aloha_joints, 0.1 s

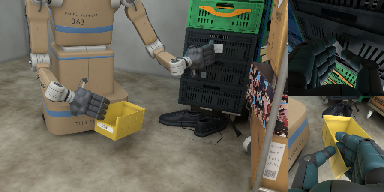R joints 19 4 92 63 -87 -18, 431 4 235, -7 87 -49, 95 20 22, 0, tips 0 -14 179, 43 9 183, 14 9 183, -14 9 183, -43 8 183. L joints 21 33 95 -75 -111 -1, 433 642 518, -22 94 27, -97 -21 -8, 14, tips 0 28 180, 43 -11 184, 14 -11 184, -14 -11 184, -43 -11 184. Torso joints 45. Camera 1664 -363 828, -83 41 -37, 42 91 5
[0.372, 0.584, 1.660, -1.309, -1.944, -0.025, 0.09, 0.000, 0.028, 0.180, 0.043, -0.011, 0.184, 0.014, -0.011, 0.184, -0.014, -0.011, 0.184, -0.043, -0.011, 0.184, 0.324, 0.067, 1.611, 1.103, -1.512, -0.321, 0.00, 0.000, -0.014, 0.179, 0.043, 0.009, 0.183, 0.014, 0.009, 0.183, -0.014, 0.009, 0.183, -0.043, 0.008, 0.183, 0.045]

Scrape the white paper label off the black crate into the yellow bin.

[0.370, 0.583, 1.662, -1.312, -1.945, -0.026, 0.05, 0.000, 0.023, 0.179, 0.043, -0.010, 0.183, 0.014, -0.010, 0.183, -0.014, -0.010, 0.183, -0.043, -0.010, 0.183, 0.324, 0.069, 1.608, 1.114, -1.509, -0.329, 0.00, 0.000, -0.003, 0.175, 0.043, 0.001, 0.179, 0.014, -0.006, 0.175, -0.014, -0.003, 0.177, -0.043, -0.002, 0.178, 0.045]
